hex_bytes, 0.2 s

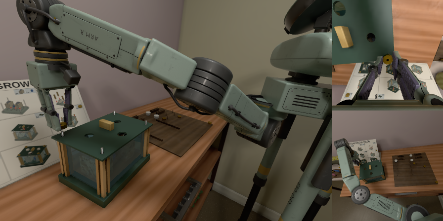R -260 193 376, 0 100 0, -50 0 -87, 22. Base. Camera 395, 4 34 94, 99 -11 0

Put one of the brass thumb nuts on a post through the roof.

80380B837800800800E6F800800800
